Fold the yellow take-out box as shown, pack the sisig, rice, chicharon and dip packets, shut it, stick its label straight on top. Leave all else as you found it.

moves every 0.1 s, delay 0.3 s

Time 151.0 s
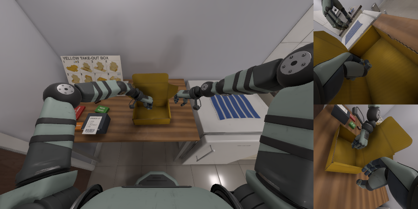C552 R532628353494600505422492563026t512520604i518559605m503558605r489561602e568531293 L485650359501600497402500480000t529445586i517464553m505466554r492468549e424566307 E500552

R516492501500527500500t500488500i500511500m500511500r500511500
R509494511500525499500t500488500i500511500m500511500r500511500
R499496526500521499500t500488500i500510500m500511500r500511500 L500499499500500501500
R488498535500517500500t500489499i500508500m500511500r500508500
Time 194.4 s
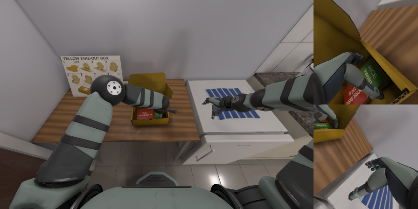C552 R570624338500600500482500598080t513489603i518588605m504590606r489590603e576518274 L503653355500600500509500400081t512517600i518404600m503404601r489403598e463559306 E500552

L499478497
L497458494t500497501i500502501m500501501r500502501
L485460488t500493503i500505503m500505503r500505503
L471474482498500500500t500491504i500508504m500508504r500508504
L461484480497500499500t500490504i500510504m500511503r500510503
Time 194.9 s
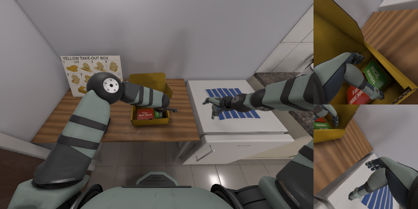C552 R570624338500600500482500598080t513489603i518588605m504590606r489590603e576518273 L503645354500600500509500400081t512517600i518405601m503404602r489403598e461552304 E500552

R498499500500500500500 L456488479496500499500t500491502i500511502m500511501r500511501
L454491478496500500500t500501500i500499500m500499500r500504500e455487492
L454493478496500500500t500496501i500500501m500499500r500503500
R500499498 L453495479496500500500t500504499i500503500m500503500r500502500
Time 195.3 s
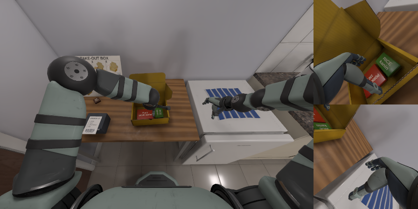C552 R570624338500600500482500598080t513489603i518588605m504590606r489590603e576518274 L490637348501600497509497400081t512508604i518414605m503413605r489413602e450543302 E500552

L452496480496500500500t500499500m500505500r500503500
L452497482496500500500t500497500m500505500
L452498485497500499500t500495501i500499500m500501500
L450499488t500491501i500502501m500502500e449507475
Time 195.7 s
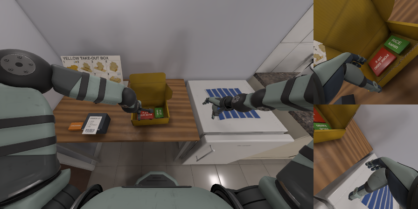C552 R570624338500600500482500598080t513489603i518588605m504590606r489590603e577518274 L467634337501600491509491401076t512507604i518419606m503417605r489418602e425537295 E500552

L450500490500500500500t500498500i500501500m500501500e450512473
L449500492502501501500t500499500i500502500
L449501494t500503499i500499499
L450501496502500501500
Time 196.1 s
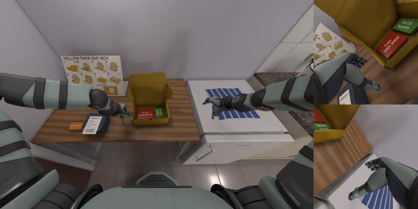C552 R570624338500600500482500598080t513489603i518588605m504590606r489590603e577518274 L446633332502599488509488401067t512499605i518420606m504420605r489419602e403539283 E500552

L450501497503500501500
L450502497503501500500e464533457
L450502497502501500500e469539458
L449502497502501501500e475544460
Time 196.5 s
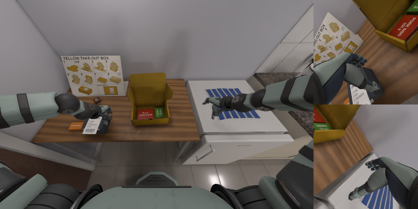C552 R570624338500600500482500598080t513489603i518588605m504590606r489590603e577518274 L424634330501600492508492401070t512502604i518419605m504420605r489419602e385548266 E500552

L450503498503501501500e481555465
L452503498503501501500e488562470
L451503498502501501500e495553477
L450503497502501501500e499533481
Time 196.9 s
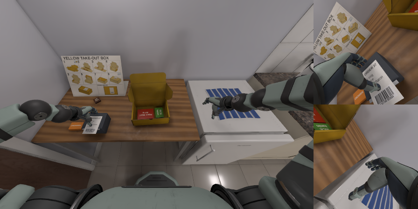C552 R570624339500600500482500598080t513489603i518588605m504590606r489590603e577518274 L404635330501600495507495400070t512502604i518419605m504420605r489419602e375562252 E500552

L450505496e501520487
L458510497501500501500e501512492
L467515499502500501500
L481512498
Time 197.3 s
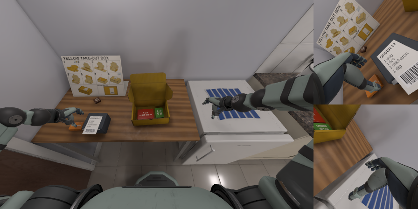C552 R570624339500600500482500598080t513489603i518588605m504590606r489590603e577518274 L379637329501600498506498400070t512502604i518419605m504420605r489419602e372587239 E500552

L495503499
hold
hold
hold
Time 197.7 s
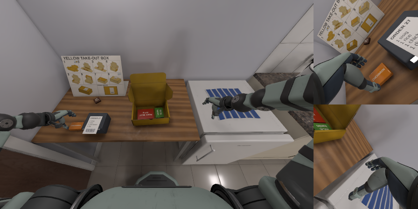C552 R570624339500600500482500598080t513489603i518588605m504590606r489590603e577519274 L370642329500600500505500400070t512502604i518419605m504420605r489419602e373590238 E500552

hold
L502499499
L503498500
hold
L502498499
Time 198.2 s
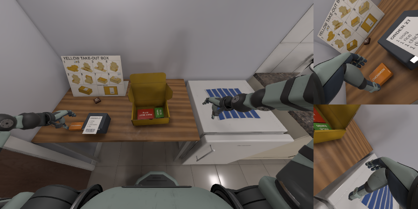C552 R570624339500600500482500598080t513489603i518588605m504590606r489590603e577519274 L370642329500600500506500400070t512502604i518419605m504420605r489419602e373590238 E500552

hold
hold
L500512499
L500526500500501500500
L499531500
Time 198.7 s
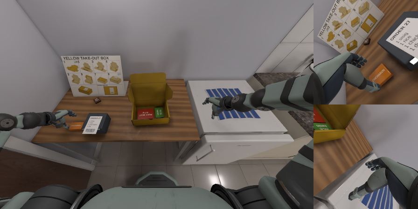C552 R570624339500600500482500598080t513489603i518588605m504590606r489590603e577518274 L370641329500600500506500400070t512502604i518419605m504420605r489419602e373589238 E500552

L499529500500501500500
L500520500
L501512499
L502508498
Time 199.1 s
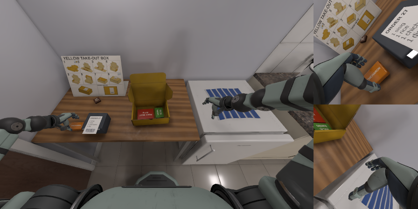C552 R570624339500600500482500598080t513489603i518588605m504590606r489590603e577518274 L370651330500600500505500400070t512502604i518419605m504420605r489419602e373589238 E500552

L501506498
L500503498
hold
hold
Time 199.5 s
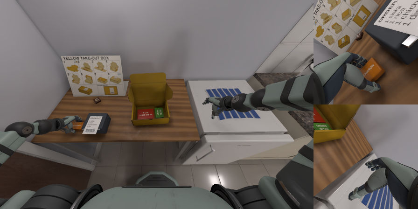C552 R570624339500600500482500598080t513489603i518588605m504590606r489590603e577518274 L370658330500600499504499400070t512502604i518419605m504420605r489419602e372586240 E500552

Lt500497500i500503500m500502500r500502500
Lt500494500i500506500m500505500r500505500
Lt500494500i500507500m500505500r500505500
L501499499t500494500i500507500m500505500r500505500
Lt500494500i500507500m500505500r500505500
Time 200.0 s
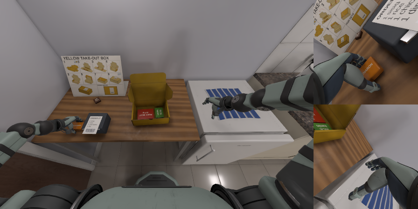C552 R570624339500600500482500598080t513489603i518588605m504590606r489590603e577518274 L370659330500600500504500400067t512501604i518421605m504421605r489420602e372586240 E500552

Lt500494500i500506500m500505500r500505500
Lt500495500i500506500m500505500r500505500
Lt500495500i500505500m500505500r500505500
Lt500501500i500500501m500505500r500505500
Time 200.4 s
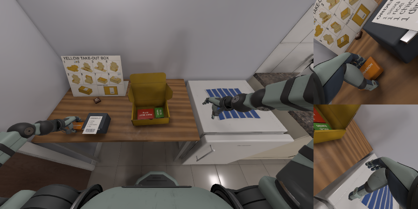C552 R570624339500600500482500598080t513489603i518588605m504590606r489590603e577518274 L370659330500600500504500400054t512494604i518429605m504426605r489426602e372586241 E500552

Li500499500m500505500r500505500
Lt500496500i500502500m499500500r500506500
Lt500490500i500505500r500504500
Lt500484499i500507499m500500499r501500500
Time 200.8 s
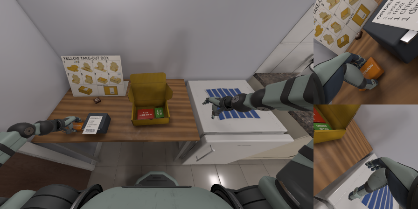C552 R570624339500600500482500598080t513489603i518588605m504590606r489590603e577518274 L370659330500600500504500400048t512493604i518432606m504432605r489432602e372586241 E500552

Lm501503499r500501500
Li499507499
Lt500488499r500502500
Lm500503500
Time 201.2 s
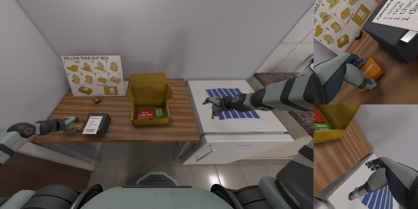C552 R570624339500600500482500598080t513489603i518588605m504590606r489590603e577519274 L370659330500600500504500400046t513491605i518433606m503432605r489434602e372586241 E500552

hold
L501498498
L501494499
L501488499
L502477499
L502470499
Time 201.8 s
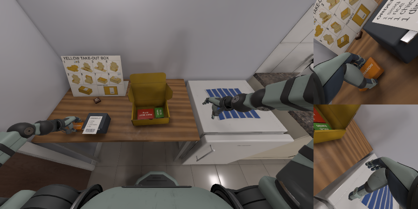C552 R570624339500600500482500598080t513489603i518588605m504590606r489590603e577518274 L370659330500600500504500400046t513491605i517433605m503433605r489433602e372586240 E500552

L501479498
L500492498
L501498499
hold
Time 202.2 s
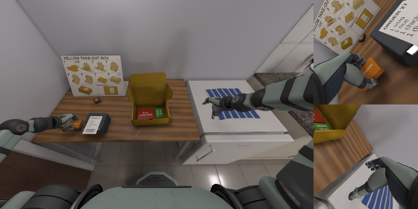C552 R570624339500600500482500598080t513489603i518588605m504590606r489590603e577519274 L370649330500600500504500400045t513491605i517433605m503433605r489433602e373588238 E500552

L503496499
L514481500
L527465501
L537464501499500500500
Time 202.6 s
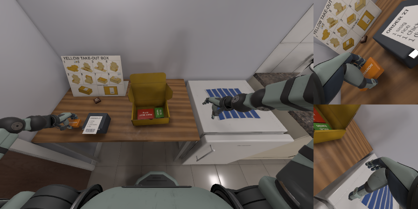C552 R570624339500600500482500598080t513489603i518588605m504590606r489590603e577519274 L370649330500600500504500400045t513491605i517433605m503433605r489433602e373588238 E500552

L544471501497499500500
L548480502497499500500
L551487502498499500500
L552493501498499499500
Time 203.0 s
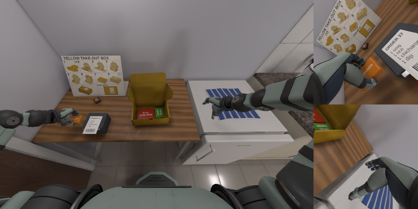C552 R571624339500600500482500598080t513489603i518588605m504590606r489590603e577519274 L380638331500600499504499400045t513491605i517433605m503433605r489433602e372585240 E500552

L553496501498499499500
L553498501497499499500
L553499501
L553500502498499499500t499488499i501507500
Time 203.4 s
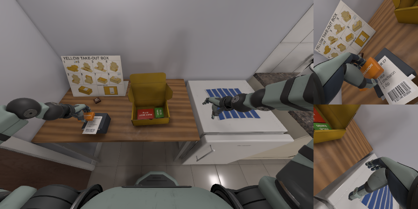C552 R570624339500600500482500598080t513489603i518588605m504590606r489590603e577518274 L401632332500600495506495400045t513491605i517433605m503433605r489433602e373569250 E500552

L552501502498499499500
L552502503498499500500
L552502504498499500500
L552502505498499499500e546488539
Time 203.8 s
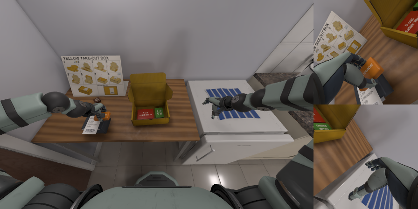C552 R570624339500600500482500598080t513489603i518588605m504590606r489590603e577518274 L427632333501600491507491401045t512491605i518433606m503433605r489433602e387549272 E500552

L552502507499499499500e547494535
L550503510502499500500e549497532
L549503514505500500500
L547502519507500500500
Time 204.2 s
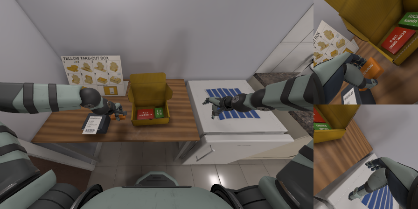C552 R570624338500600500482500598080t513489603i518588605m504590606r489590603e577518274 L447633335501599488508488401045t512491605i519433606m503433605r489433602e402543286 E500552

L543503523507500501500
L533509527506500501500
L522517528504500500500
L510532520
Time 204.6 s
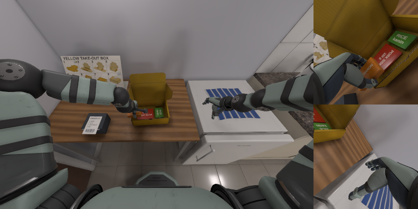C552 R570624338500600500482500598080t513489603i518588605m504590606r489590603e577518274 L469635342501600494509494401045t512491605i519433606m503433605r489433602e424543298 E500552

L501542509
L498532502
L498515499t501488499m499503500r501502499
L498508498
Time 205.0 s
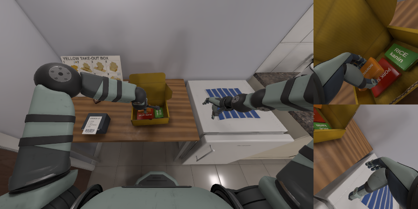C552 R570624338500600500482500598080t513489603i518588605m504590606r489590603e576518274 L480644353500600499509499400045t512491605i519433606m503433605r489433602e437550305 E500552

L499507498t501491499i499505499m500502499e498508502
Lt500497500i500502500m500501500r500501500e499507502
Lt499500500i500499500m501500500r499500501
Lt499500500m500499500r499499501
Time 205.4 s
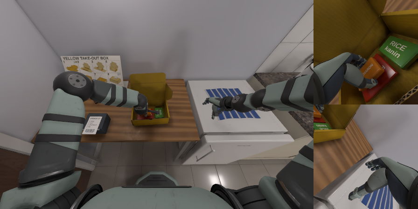C552 R570624338500600500482500598080t513489603i518588605m504590606r489590603e577518273 L480653354500600499509499400045t512491605i519433606m503433606r490433602e439557308 E500552

Lt499500500i500499500m500498500r500498500
Lt500501500i500499500m500498500r500498500
Lt500503500i500497500m500497500r500497500
Lt500506500i500492500m500493500r500493500
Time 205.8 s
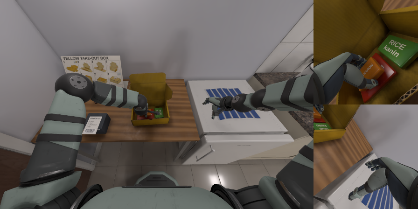C552 R570624338500600500482500598080t513489603i518588605m504590606r489590603e577518274 L480654354500600500509500400048t512493605i518432606m503432605r489432603e438558308 E500552

Lt500508500i500491500m500491500r500491500
Lt501505500i499493500
hold
Lm500499500
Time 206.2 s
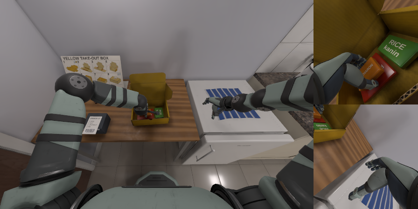C552 R570624338500600500482500598080t513489603i518588605m504590606r489590603e577518274 L480654354500600500509500400058t512497605i519426606m503426606r489427603e438558308 E500552

L499498499
L499489499
L500481499
L500485499
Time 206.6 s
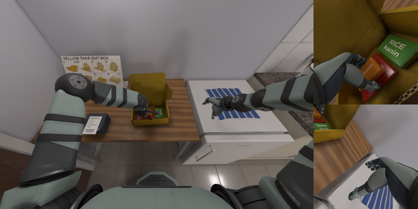C552 R570624338500600500482500598080t513489603i518588605m504590606r489590603e577518274 L480654354500600500509500400067t513500605i518421606m503421606r489421603e438558308 E500552

hold
hold
hold
L499499499
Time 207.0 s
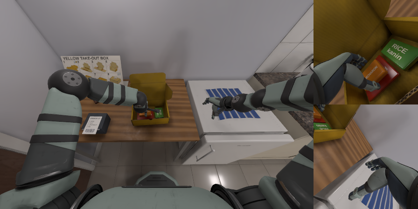C552 R570624338500600500482500598080t513489603i518588605m504590606r489590603e577518274 L480649354500600500509500400067t513500605i518421606m503421606r489421603e438555307 E500552

L499496498
L498480494
L494465488499500500500t500499500m500501500
L484467476496500500500t500498500
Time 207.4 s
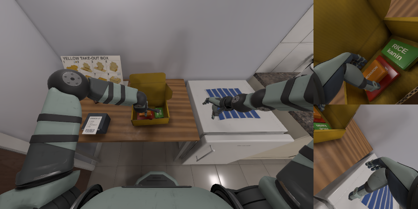C552 R570624338500600500482500598080t513489603i518588605m504590606r489590603e577518273 L480649354500600499509499400067t513500605i518421606m503421606r489421603e438554307 E500552

L474478466494500499500t500493501i500502500m500502500
L466486465493499499500t499500500i500501500m500500499e462488483
L461491470494497499500t500501500e460493482
L456495483497494500500m500499500e463497482
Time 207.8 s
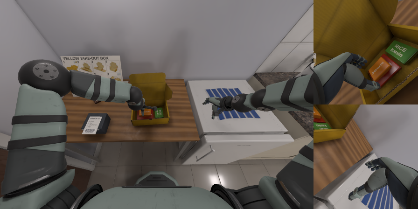C552 R570624338500600500482500598080t513489603i518588605m504590606r489590603e576518274 L475637346500600496509496400065t513499605i518421606m503422606r489421603e432546302 E500552

L452498497500490501500e468502485
L452501509501488501500e472506488
L453502517501489501500e476509490
L455503522502489502500e479511492
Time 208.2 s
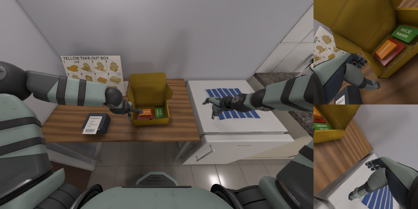C552 R570624338500600500482500598080t513489603i518588605m504590606r489590603e577518274 L458633337502600490516490402064t513498605i518422606m503422605r489421603e416541294 E500552

L456503525502490502500e485511495
L457503527502490501500
L459503529502491501500
L460503529502491501500
